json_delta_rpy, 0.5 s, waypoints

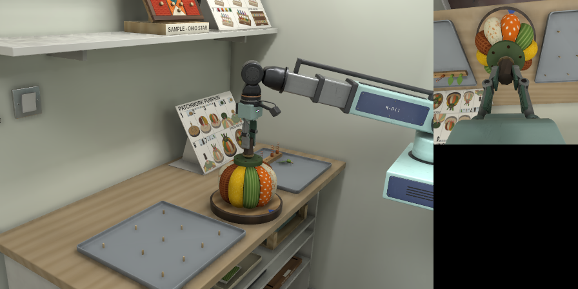R 563 318 234, 0 0 -100, 3 100 0, 26. Base. Camera -81 1462 661, 53 -79 -32, -82 -56 2

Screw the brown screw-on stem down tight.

{"arm": {"position": {"x": 0.6, "y": 0.8, "z": 0.0}, "rotation": {"roll": 0.0, "pitch": 0.0, "yaw": -27.3}, "grip": 0.00}, "base": {"forward": -0.2, "left": 0.0, "turn_left": 0.0}}
